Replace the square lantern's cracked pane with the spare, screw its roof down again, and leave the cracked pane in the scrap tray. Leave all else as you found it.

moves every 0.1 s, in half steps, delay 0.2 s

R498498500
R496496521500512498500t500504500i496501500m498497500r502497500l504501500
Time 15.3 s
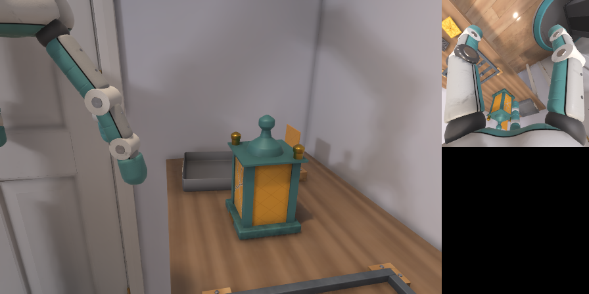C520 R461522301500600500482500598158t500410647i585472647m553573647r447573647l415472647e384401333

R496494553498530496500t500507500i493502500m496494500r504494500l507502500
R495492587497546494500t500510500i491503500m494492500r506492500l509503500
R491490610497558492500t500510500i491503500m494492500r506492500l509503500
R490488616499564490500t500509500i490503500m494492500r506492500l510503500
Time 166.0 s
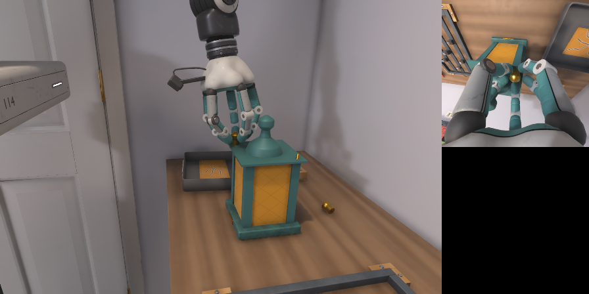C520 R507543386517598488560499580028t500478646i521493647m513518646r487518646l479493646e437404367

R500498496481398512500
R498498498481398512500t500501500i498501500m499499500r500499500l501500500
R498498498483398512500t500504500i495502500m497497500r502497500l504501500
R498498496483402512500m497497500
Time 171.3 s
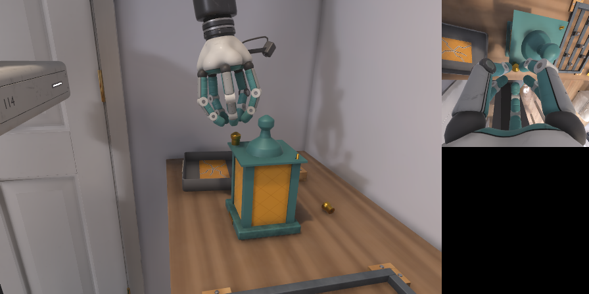C520 R506533387517598488441501419032t500476647i523492647m514519647r486520647l478493647e429400364

R562470498494432513500t500496500i504499500m502504500r498503500l496498500
R576494495494424515500m502503500
R580502494494420515500
R578500493496418513500l499500500
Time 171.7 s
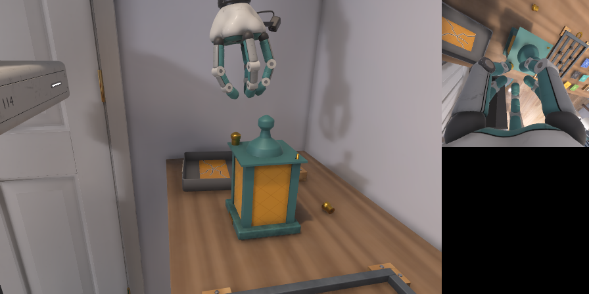C520 R514521388514598490473495404036t500474647i524492647m515521647r485521647l476492646e429400362

R578500493497416512500
R580498492499416510500
R582500494499414510500
R582502494499412510500
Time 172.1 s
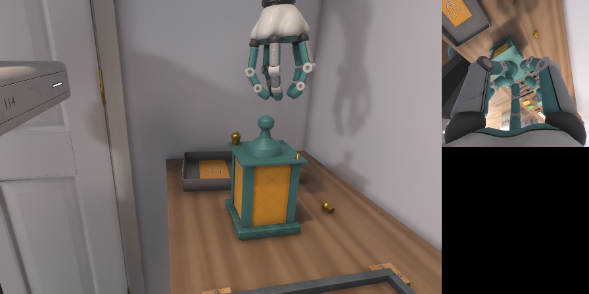C520 R531522388508599494533491406039t500472647i527491647m516522647r484523647l474491647e443406364

R584506494501410510500
R578526493503408508500
R570558493503408506500
R546590496502424504500
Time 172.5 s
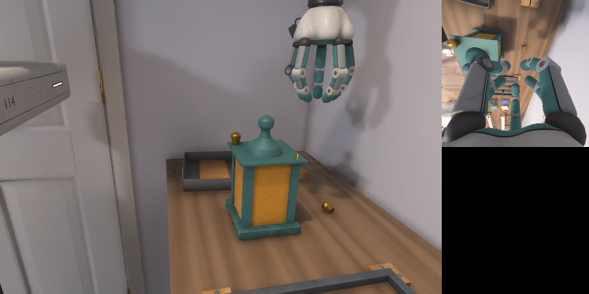C520 R549522387503600498584497445039t500472647i527491647m516522647r484523647l474491647e458416365

R518610498502446500500
R500616498502464498500
R496612499500476498500
R498596498500486498500
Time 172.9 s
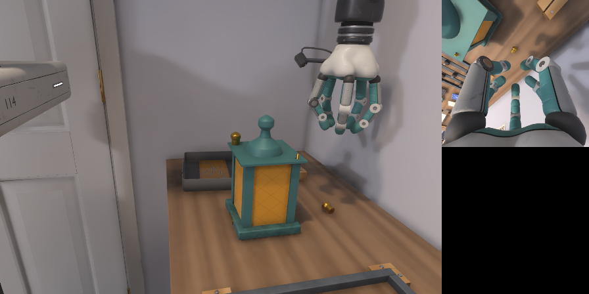C520 R560544386500600500600500501039t500472647i527491647m516522647r484523647l474491647e473433367

R498572498
R498540496
hold
R498498498
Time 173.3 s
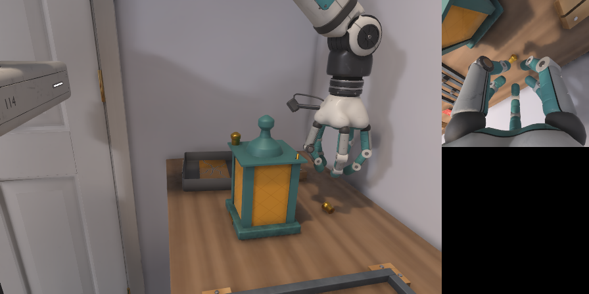C520 R560563386500600500600500510039t500472647i527491647m516522647r484523647l474491647e478441368

hold
hold
R500498498
hold
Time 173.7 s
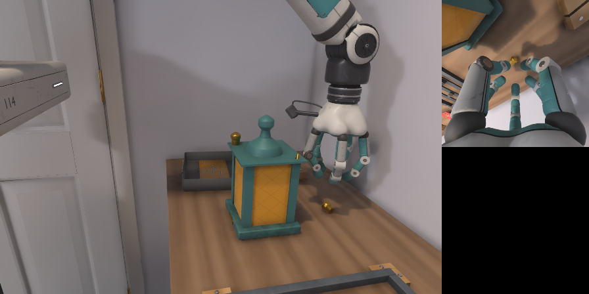C520 R560563386501600500600499510039t500472647i527491647m516522647r484523647l474491647e478441368

hold
R496518500490504497500t500501500i498501500m499499500r500499500
R495540505479506493500t500502499i497501499m499498499r501499499l501500499
R493550507474506489500t500505498i493502497m496494498r504495498l506502498
R495546505479504491500t500502500i498501500m499499500r501499500l501500500
R496536499487504494500t500501500i498501500m499499500r500499500l501500500
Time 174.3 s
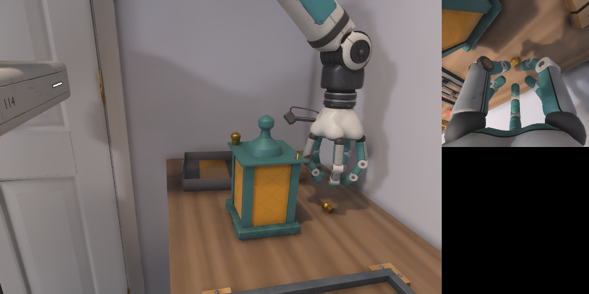C520 R559569387503599490600497507037t500474646i525492647m516521646r484522646l474492646e479445373

R498528496494502497500t500504499i493502498m496495498r503495498l505502498
R499524494t500499501i501500501m500501501r500500501l500500501
R499524494498500498500i502499501
R499524492t500497501
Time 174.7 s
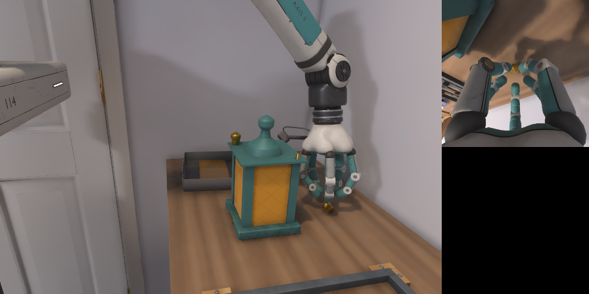C520 R559576387507598481600494505031t500476646i521493646m514519646r486519646l477492645e480449375

R499522494t500499500
R501512494
Ri501500500m501500500
hold
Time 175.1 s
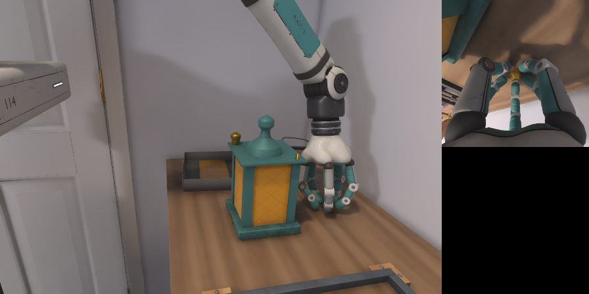C520 R559582386507598480600494505033t500475647i523492647m514520647r486520647l477492647e481453375

R498500498t500502500i499501500m499498500r501498500l502501500
Rt500505500i496501501m497495500r503496500l505502500
Rt500505500
Rt500505500i496501501m496495500r503495500l505502500
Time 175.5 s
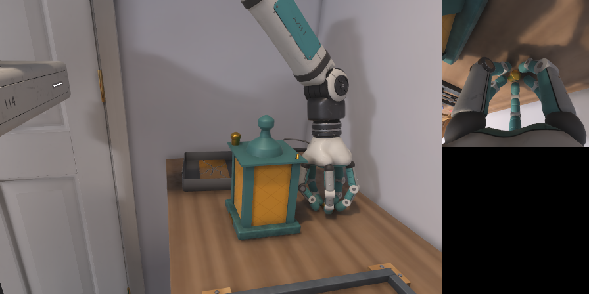C520 R559582386508598480600493505033t500475647i522493646m515520647r486520647l477492647e481453375

Rt500505500i495502500m496495500r500499500l500500499
Rt500505500i495502500m496495500
Rt500503500i499500499m496495499r500500499l499500499
Rt500503498i496501497m497496497r504494497l505502498
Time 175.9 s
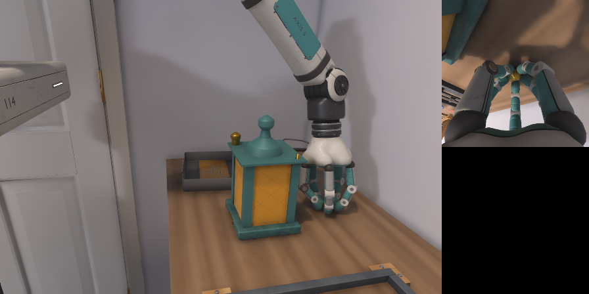C520 R559582386508598480600493505021t500482647i517494647m510514648r488517647l480493647e481453375

Rt500507496i490503494m494491493r508489494l511504496
Rt500511493i485505491m492487490r510486491l516505492
Ri485505492m491486491l514505493
Rr508488493
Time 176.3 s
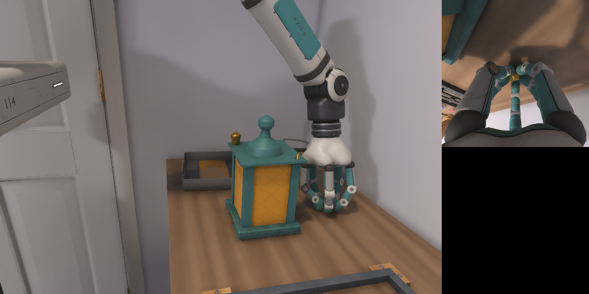C520 R559582386508598480600493505018t500483647i516495646m509513647r490515646l482494646e481453375

Rm492486491
hold
Rm493486491
R498498498t500513493i483505490m491483488r510485490l517507490
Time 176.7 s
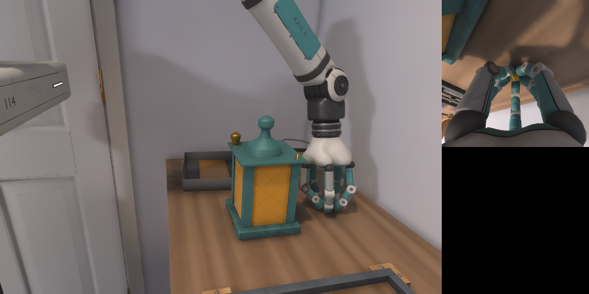C520 R559582385508598480600493505017t500484646i515495646m508513647r490515646l483494646e481453375

R498492498t500520487i473508480m485474478r516476480l527510481
R498486498t500524484i468510475m482471473r519472475l531512476
R500482498m482471473l531512475
R500482498l531513475
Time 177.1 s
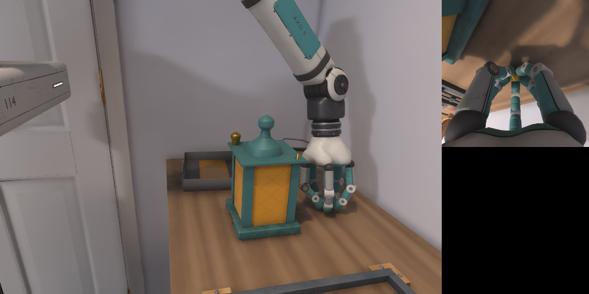C520 R559581386507598480600493505015t500484646i514496645m508512646r490514646l483494646e481452375

R500482498t500518488i475507483m487475480r516477481l525511481
R500482498t500516490i478506486m489477483r514479483l523511483
R498488496
Rm490476483
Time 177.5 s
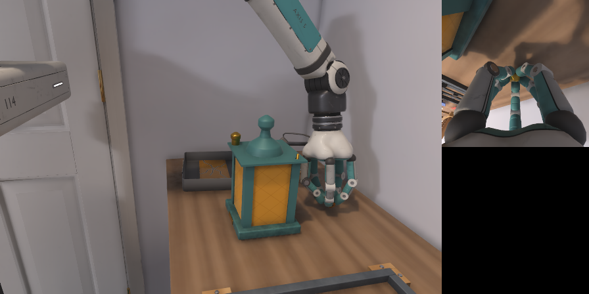C520 R559578386508598480600493505015t500485645i514496645m507513646r490514646l483493646e480451375

hold
hold
R508498499512502503500
R514496498525504507500
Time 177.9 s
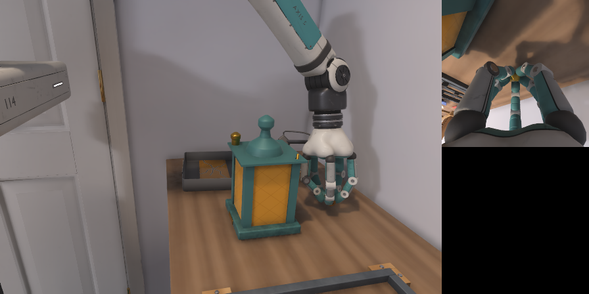C520 R559577385508598480600493505016t500484645i514496645m508512646r490514646l483494646e480450375

R513496494531506508500t500518489i476506484m489475481r515478482l525513481
R507496495533506506500t500519488i475507483m488474480r516477481l526513480
R501496494531506506500t500521486i472508480m486471477r518474477l529514476
R499496494531506506500t500522485i470508478m485470475r518473476l530514475
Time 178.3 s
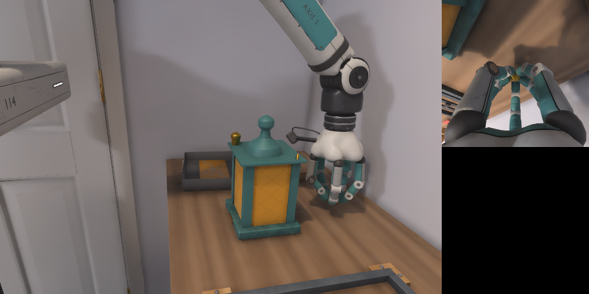C520 R562577386503600497600497501016t500484645i514496645m508512646r490514646l483494646e482451370

R499498494531504508500
R501498494531504508500t500523485i469509477m485469474r519471474l532515473
R501496494531506508500
R499496492529506509500t500518489i476506484m489474481r515477481l526514480
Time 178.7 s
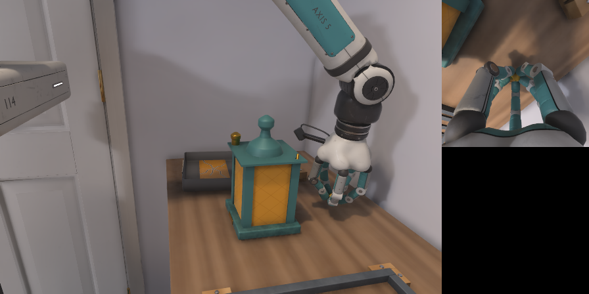C520 R562577386498598520600503497015t500485645i514495645m508512646r491514646l483494646e483452363

R499498494529504509500t500516490i478506486m491476483r513479483l523513482
R499498494531504508500
R499500494531506510500r513478484
R499498494529506510500
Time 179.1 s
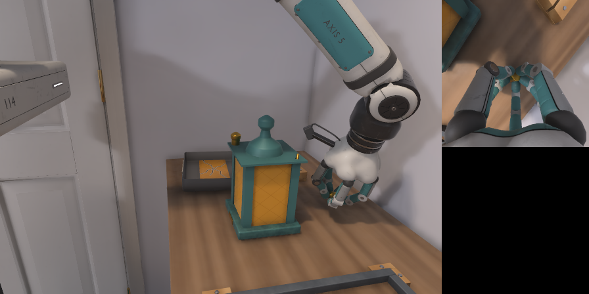C520 R562577385493591541599510495016t500484645i515495646m509512646r491515646l483494646e486456356

R497498494529504509500
R499500494527504509500
R498506496519502506500
R498510498510500503500
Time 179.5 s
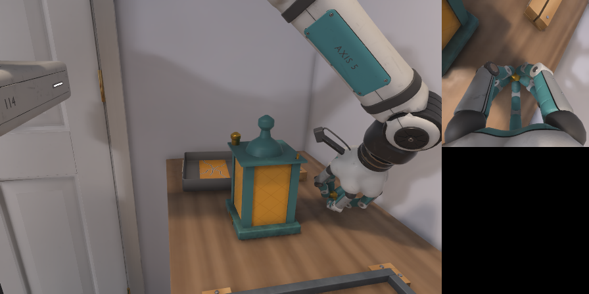C520 R562576385489579560598518494016t500484645i515495646m509512646r491515646l483494646e488463349

R498510500504500501500
R498510500
R498512500r511478483
R498512500t500513493i483505490m491483488r509483488l519510487
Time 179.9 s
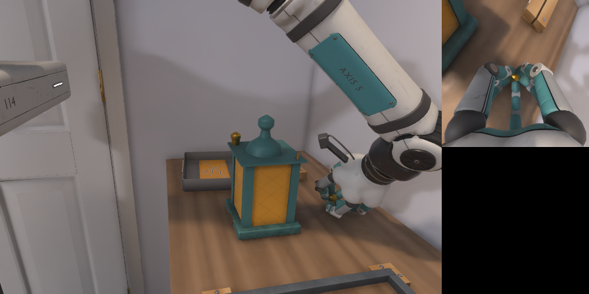C520 R562578385487574566598521495016t500484645i515495646m509512646r491515646l483494646e489470347

Rt500504498i494502497m497493497r503494497l507503496
R498500498t500499500i500500501m501500500r500501500l499500500
Ri500500499
Rt500500499i500500499m500500499r499501500l499500500
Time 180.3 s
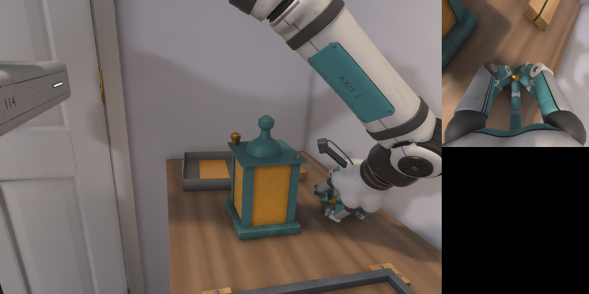C520 R562581385487574566598521495017t500483646i516495646m509513647r491515646l483494646e489472347

Rt500500499i500500499m500500499r499501500l499500500
Rt500497500i503499500m502502500r498502500l497499500
Rt500492500i508498500m506507500r496505500l493498500
Rt500492501m506507500r495505500l494498500
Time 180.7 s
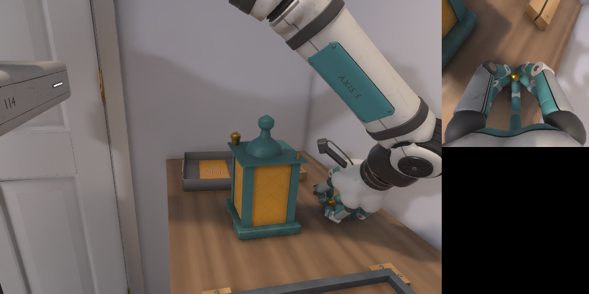C520 R562581385487574566598521495020t500482646i516495646m510514646r490516647l482494646e489472347

Rt500495501i506498501m504506500
Rl496499501
Rm500501500r497502501l496499502
Rr496502501l496499502
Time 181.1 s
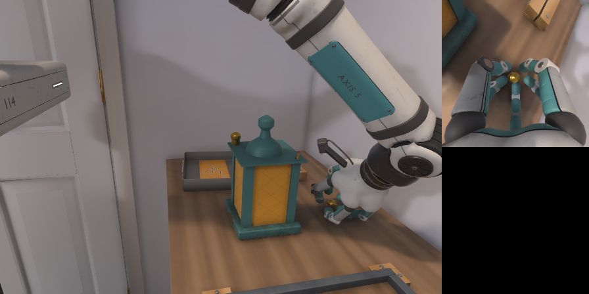C520 R562581385487574566598521495034t500474647i524492646m515521646r487520646l478492645e489472347

Rl495499502
Rr496502501
R498498498r496502502l495499502
R499490490l494499502
R500482482
R503476477l498500501
R503472477500498498500r501500499l502500499
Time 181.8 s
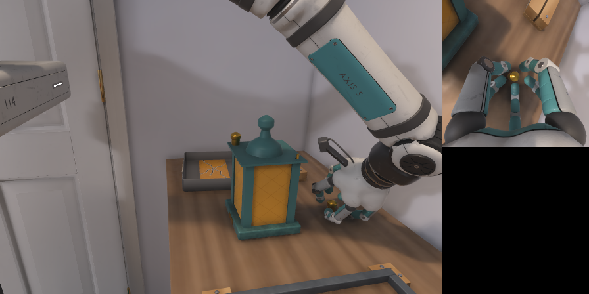C520 R562579384487574566598521495037t500474647i524492647m515521646r483521647l473492647e489471347

R500470484495488489500r502499499l503501499
R499468494489474475500
R499466504485458463500
R495466509481444458500l501500500
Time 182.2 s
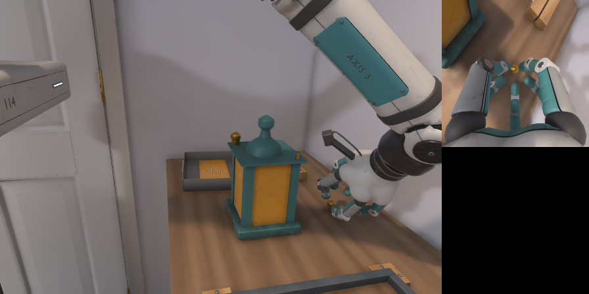C520 R563574380488577563599515501037t500474647i524492647m515521646r484521647l474492647e488467345

R495466511477438457500
R497468510477434457500t500502500i498501500m499499500r501499500l502500500
R497472510479424458500t500503499i497501499m499498499r502498499l503501499
R495478509479414460500t500506498i492503497m496494497r505493497l508503497
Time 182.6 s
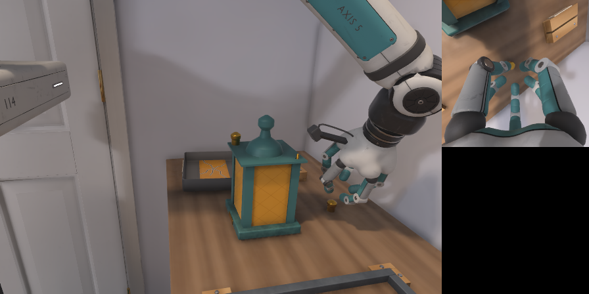C520 R563567381491588546590488541036t500474647i524492647m515521646r484521647l475492647e485455351

R495486509481406462500t500501500i499500500m501500500r501500500l501500500
R497492506486402465500i502499501m500500501r500501501
R499496504488402471500
R497496506487400473500
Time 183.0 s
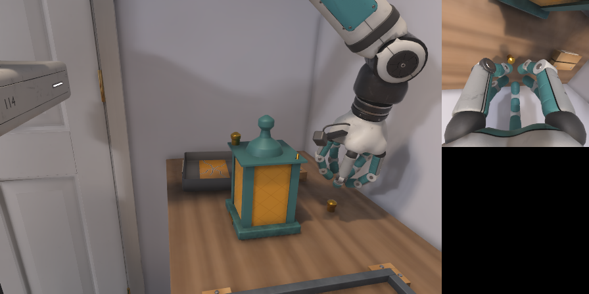C520 R563564383495596528540477588029t500478646i520494646m514518645r487518645l479493646e482447357

R497496506485398476500
R497496506485398480500
R497496504486398484500
R497496504484400488500
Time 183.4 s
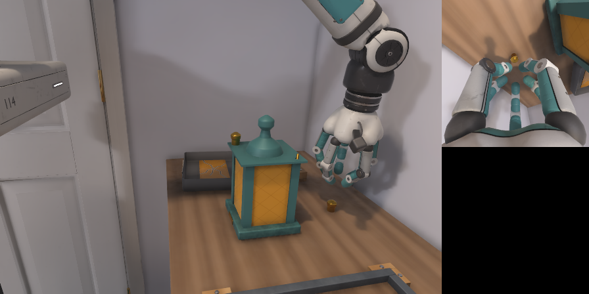C520 R562564384497599514465486592031t500477647i523492647m514519646r486519647l477492646e481445362

R497496504485412492500
R499496504487428496500
R498498500494458497500
hold
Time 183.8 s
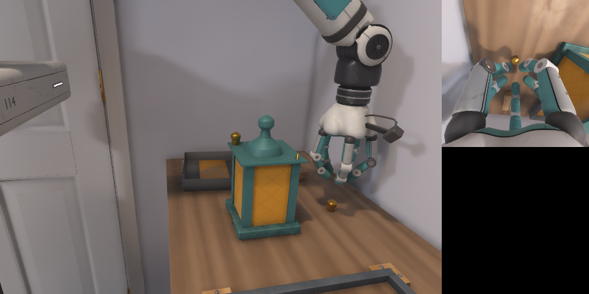C520 R562563385499600501410499544031t500477647i523492647m514519646r486519647l477492646e479444367

hold
hold
hold
hold
hold
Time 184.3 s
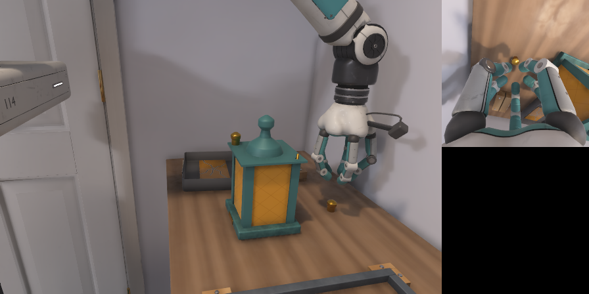C520 R562563385500600500408500538031t500477647i523492647m514519646r486519647l477492646e479444367

R498518500
R498538500
R496554500
R498556500
R498548500
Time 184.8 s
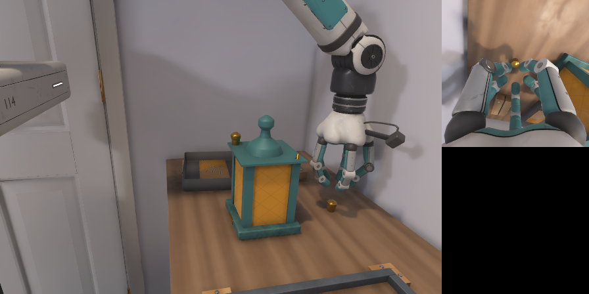C520 R562571385500600500408500538031t500477647i523492647m514519646r486519647l477492646e481448368

R498538498
R498534498
R498530498
R498518498
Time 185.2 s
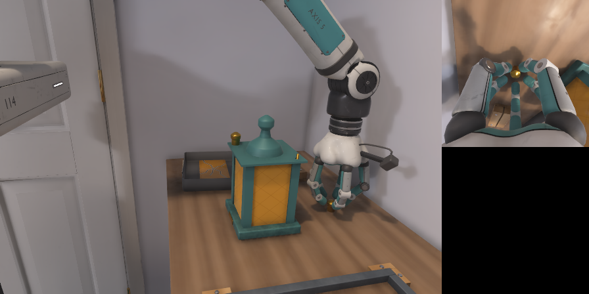C520 R562579385500600500408500538031t500477647i523492647m514519646r486519647l477492646e483453368

hold
hold
Rt500502500i498501500m499499500r501498500l501501500
Rt500505500i495502500m497496500r503496500l504502500
Rl505502500
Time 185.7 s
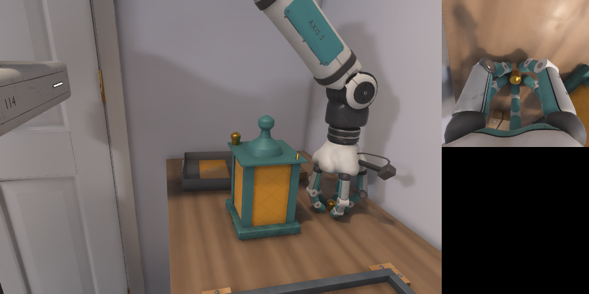C520 R562583385500600500408500538031t500477647i523492647m514519646r486519647l477493647e484456369

Rt500505500i495502500m497496500r503496500l505501500
Rt500505500i495502500m497496500r503495500l505501500
Rt500505500i495502500m497496500l505501500
Rt500505500i495502500m497496500r503495500l505502500
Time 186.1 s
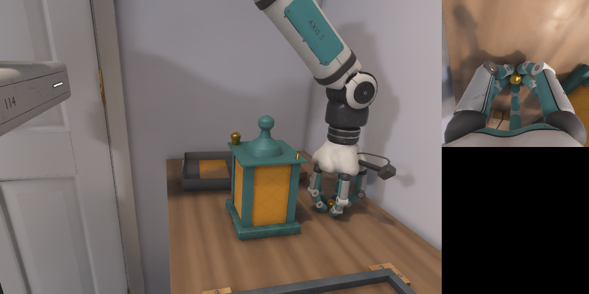C520 R562583385500600500408500538021t500482647i518494647m511515647r489515647l482494647e484456369

Rt500501500i494502500m497496500r502497500l505502500
Rt500501499i498500499m499498499r501498499l502501499
Rt500506497i493502496m495494496r505493496l507502496
Rt500510495i488504492m492489492r508489492l512504492
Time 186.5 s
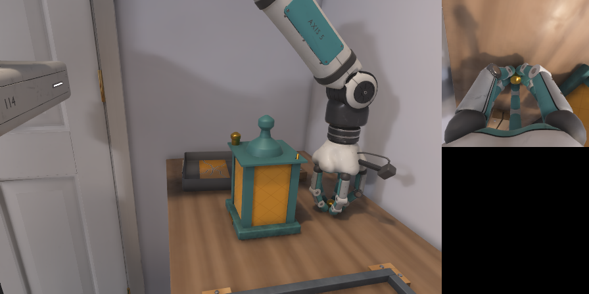C520 R562583385500600500408500538015t500485647i514496648m509513648r491513648l486495648e484456369

Rt500512493i484505490m490486490r511486490l515505490
Rt500511494
Rl514504492
hold
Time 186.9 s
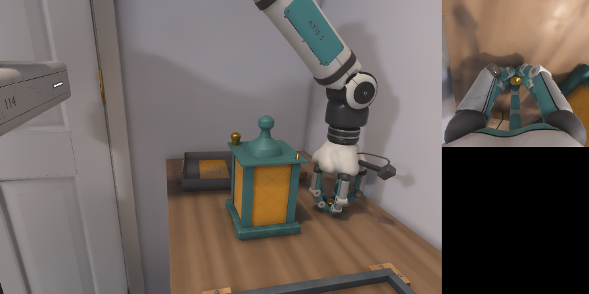C520 R562583385500600500408500538012t500487646i513496646m508512647r491511647l487496646e484456369

hold
R500486498
R500470498
R498450498
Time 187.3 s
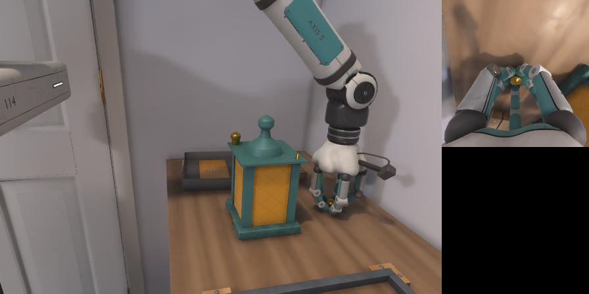C520 R562583385500600500408500538011t500487646i513496646m508511646r492511647l487496646e484456369

R498430498
R498408498
R500392498
R500382498i486506491m491488491r510487490l514503492
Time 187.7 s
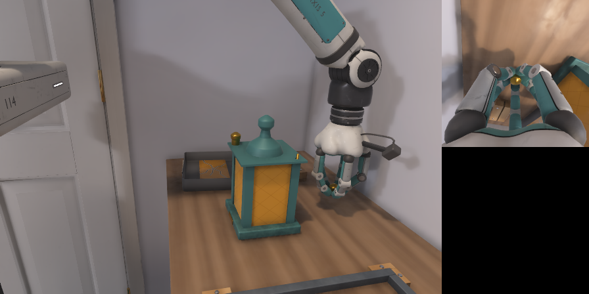C520 R562571385500600500408500538011t500487646i513496646m508511646r492511647l487496646e482449368

R498382496
R487384492
R474394481
R445428462
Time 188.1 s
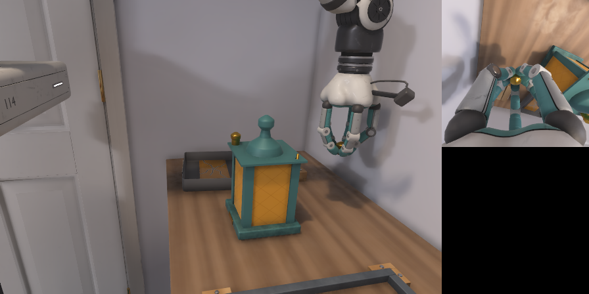C520 R562546385500600500408500538011t500487646i513496646m508511646r491511647l487496646e475436367

R421466443
R410492437
R412502438
R427506450
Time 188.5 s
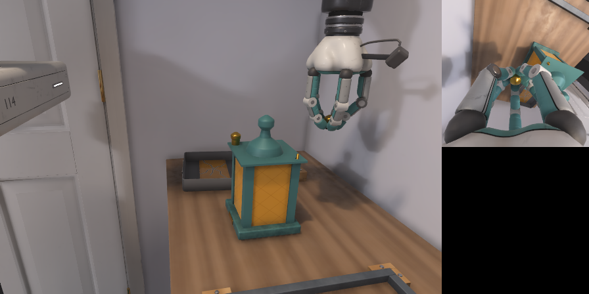C520 R549534377501600500408500538011t500487646i513496646m508511646r491511646l487496646e463421362

R447504464
R472502481
hold
R498498498
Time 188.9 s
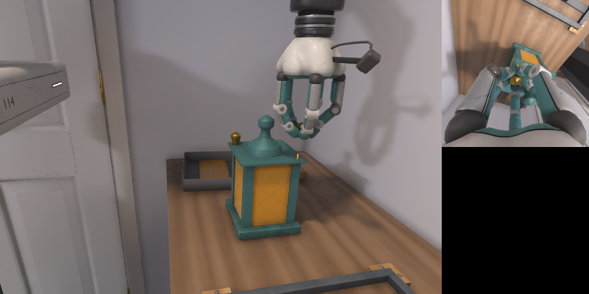C520 R535535367500600500408500538011t500487646i513496646m508511646r491511646l487496646e453411357

hold
hold
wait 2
R500512498
R500524498
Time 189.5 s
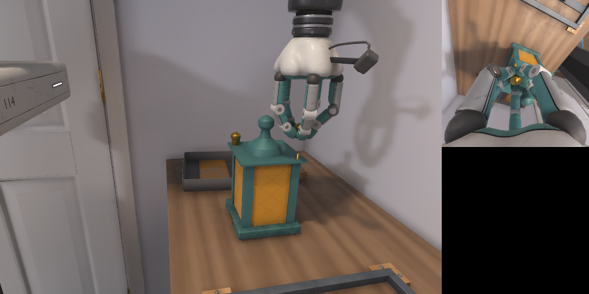C520 R534535367500600500408500538011t500487646i513496646m508511646r491511646l487496646e453411357

R498526498
R498522498r511488491
R498518498
R498514498500502500500
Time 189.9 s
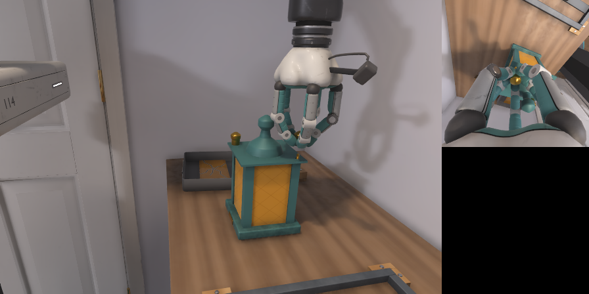C520 R535539367500600500408500538011t500487646i513496646m508511646r491511646l487496646e455413357

R498508498500512500500
R498504498500522500500
R498502498500530500500
R498502498500532500500
